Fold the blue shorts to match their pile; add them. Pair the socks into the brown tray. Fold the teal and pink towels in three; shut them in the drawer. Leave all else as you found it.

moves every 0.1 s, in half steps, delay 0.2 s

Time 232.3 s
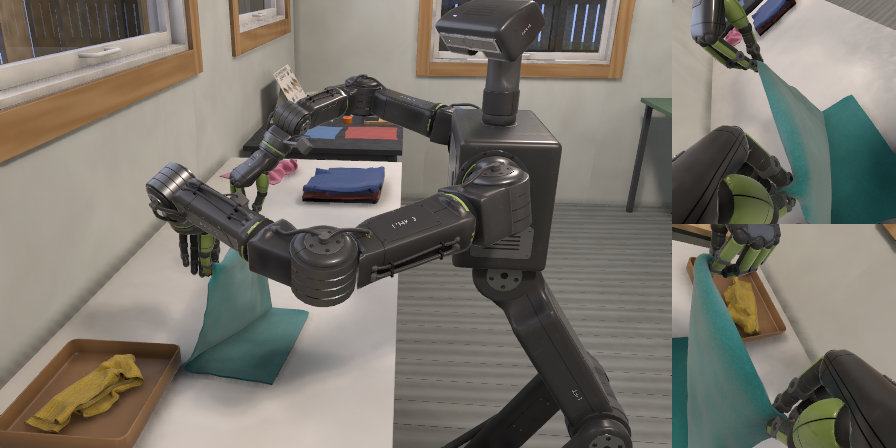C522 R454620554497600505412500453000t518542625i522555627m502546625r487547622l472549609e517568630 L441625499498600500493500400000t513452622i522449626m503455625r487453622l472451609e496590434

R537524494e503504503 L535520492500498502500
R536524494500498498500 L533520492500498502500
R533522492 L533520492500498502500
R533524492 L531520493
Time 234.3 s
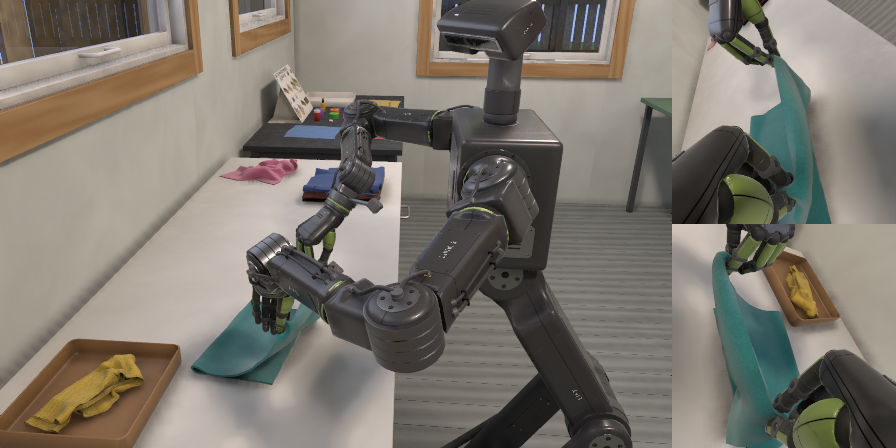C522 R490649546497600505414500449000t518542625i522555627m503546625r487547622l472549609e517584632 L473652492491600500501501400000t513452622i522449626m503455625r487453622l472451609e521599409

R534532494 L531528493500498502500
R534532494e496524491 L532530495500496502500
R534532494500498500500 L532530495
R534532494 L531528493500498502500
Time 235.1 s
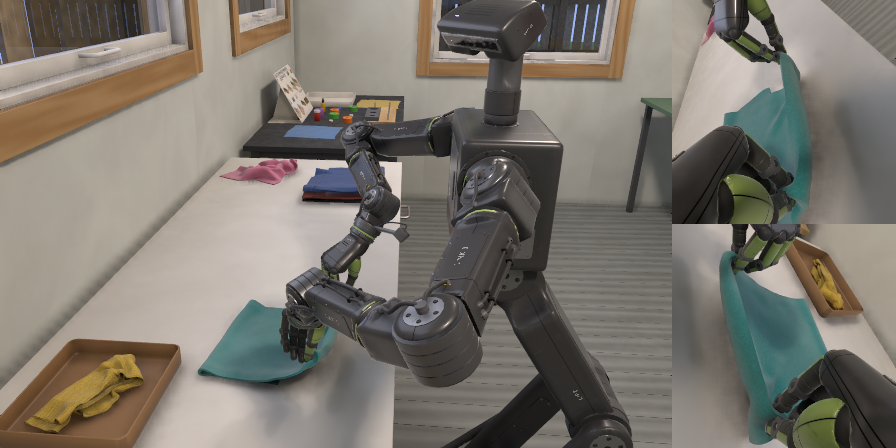C522 R504664543498600505415500448000t518542625i522555627m503546625r487547622l472549609e517597629 L486666489488599500505500400000t513452622i522449626m503455625r487453622l472451609e530600404

R534534494 L532530495500498502500
R532534495e503532487 L531532493500496502500
R530534495e503528487 L529530493e509498494
R520520496500498500500 L520516498
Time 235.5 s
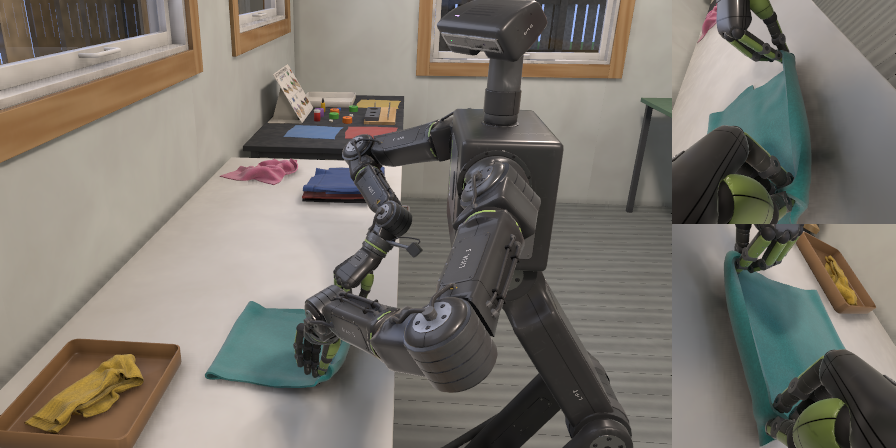C522 R511672541498600505415500447000t518542625i522555627m503546625r487547622l472549609e518606627 L493673487487599500507500400000t513452622i522449626m503455625r487453622l472451609e533601403

L506502501500500502500
hold
R503498503
L502498502
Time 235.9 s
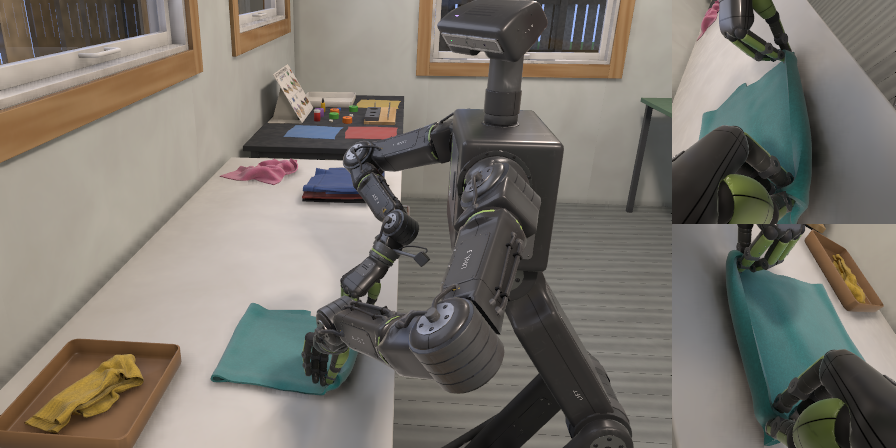C522 R514676540497600505416500446000t518542625i522555627m503546625r487547622l472549609e518610625 L496676486486599500507501400000t513452622i522449626m503455625r487453622l472451609e535601402

hold
L501498504
R503500503
L501498504
hold
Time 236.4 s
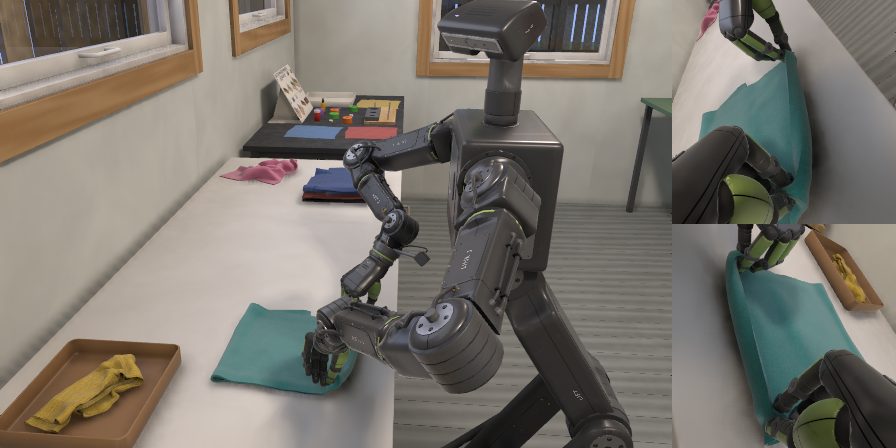C522 R514676540498600505416500446000t518542625i522555627m503546625r487547622l472549609e518610625 L495677487486599500507501400000t513452622i522449626m503455625r487453622l472451609e535601402

hold
hold
R489486505 L491488504
R476476510 L479476509
R472472511498502500500 L474472510500502498500
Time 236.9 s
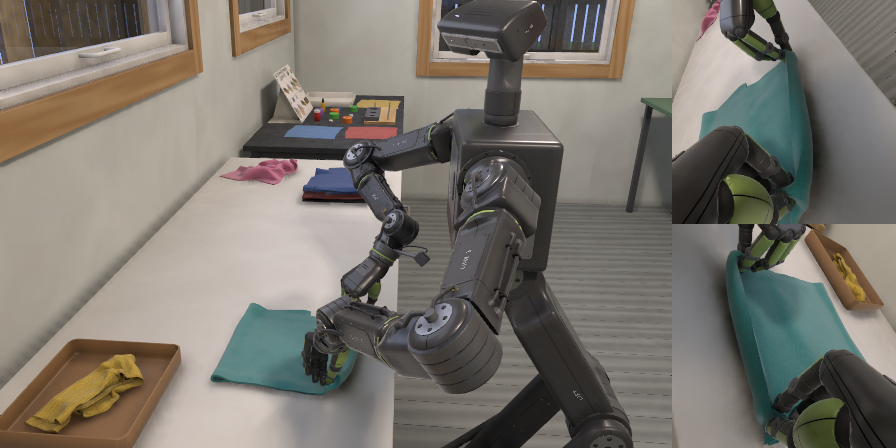C522 R514676541498600505416500446000t518542625i522555627m503546625r487547622l472549609e518610625 L495677487486599500507501400000t513452622i522449626m503455625r487453622l472451609e535601402

R470470513 L474472510
R472470513 L474474510
R472472511 L476474510500502498500
R472472511e497468507 L476472510
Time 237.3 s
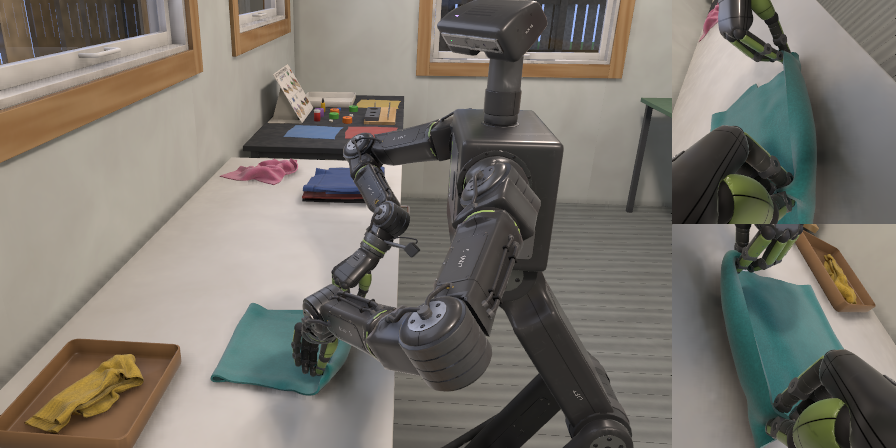C522 R508671543498600504415500447000t518542625i522555627m503546625r487547622l472549609e518604629 L490672489487599500507500400000t513452622i522449626m503455625r487453622l472451609e532601403

R472472513500502502500e498468509 L476472510
R474470512e498464511 L476472512498502500500
R474468514e503468512 L474470512500502498500
R474466514e505470513 L474468512500502498500
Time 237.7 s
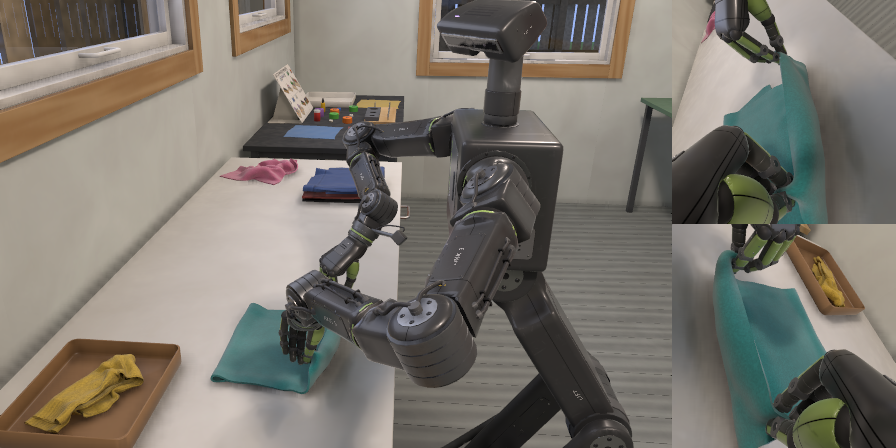C522 R501665545497600504415500447000t518542624i522555627m503546625r487547622l472549609e518597631 L484666490488599500506500400000t513452622i522449626m503455625r487453622l472451609e528601405

R474466514e505468511 L476468514500502498500
R474464514500502500500 L476466514500502500500
R474466514 L474468514500502498500
R474466514 L474468512500502498500
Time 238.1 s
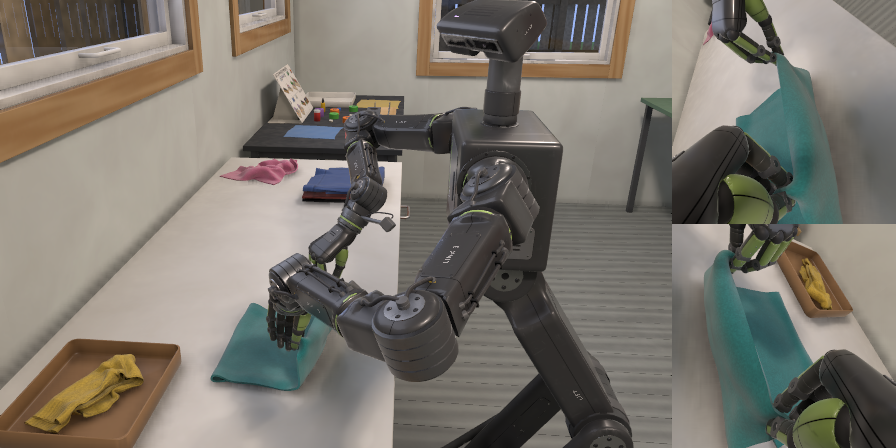C522 R495658547497600504415500448000t518542624i522555627m503546625r487547622l472549609e519590633 L478660493490599499504500400000t513452622i522449626m503455625r487453622l472451609e523601408

R473466514 L476468514
R473466514 L476468514500502498500
R474466514500502500500 L474468514500504498500
R473464514 L472468513
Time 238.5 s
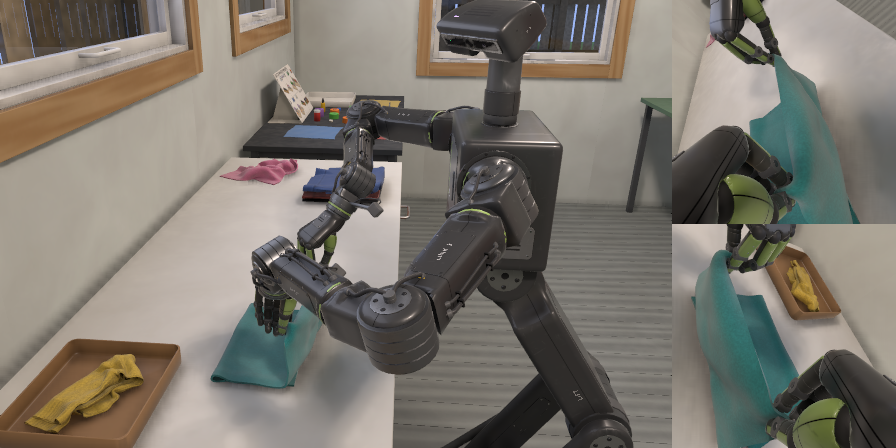C522 R489651550497600504414500449000t518542624i522555627m503546625r487547622l472549609e520584636 L473653496491600500502500400000t513452622i522449626m503455625r487453622l472451609e518600411

R468466513 L470470513500502500500
R468468513e505474505 L470470513500502498500
R468466513500502500500e505472505 L470470513500504498500
R469466515e504476501 L470468513500504498500e473490525
